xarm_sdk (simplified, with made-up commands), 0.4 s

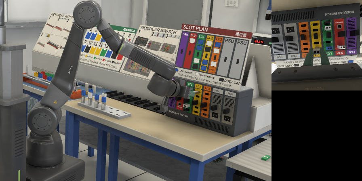R 496 -417 157, 94 -21 -28, 22 98 0, 18. Base. Camera -1108 -1046 574, 85 47 -24, 50 -86 7
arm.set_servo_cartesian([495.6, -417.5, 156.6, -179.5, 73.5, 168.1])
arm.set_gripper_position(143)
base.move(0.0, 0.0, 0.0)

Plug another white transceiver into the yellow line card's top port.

arm.set_servo_cartesian([506.1, -418.9, 156.7, -179.4, 73.5, 168.1])
arm.set_gripper_position(3)
base.move(0.1, 0.0, 0.0)
